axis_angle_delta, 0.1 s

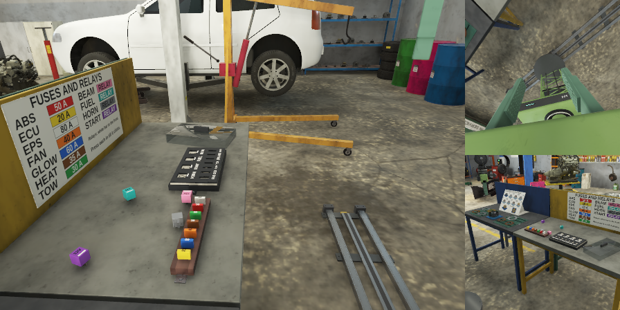R 438 -20 453, -1 0 -100, -6 -100 0, 68. Base. Camera 484 572 510, 42 -81 -42, -89 -45 -2

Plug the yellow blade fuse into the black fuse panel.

position: 4.7 2.4 -3.5; rotation: 0.10 -0.13 0.99 3.0; gripper: 2.8
base: 0.0 0.0 0.0
